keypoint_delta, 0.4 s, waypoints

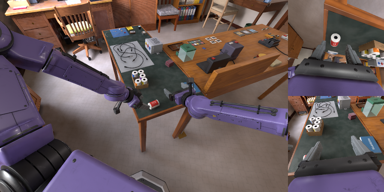R 168 487 446, -25 42 87, 94 -12 33, 94. L -2 523 378, 55 78 28, -47 1 88, 64. Camera 604, 0 78 63, 100 0 0

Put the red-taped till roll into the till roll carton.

R499510499496476511502504499 L507513499504495505503498504
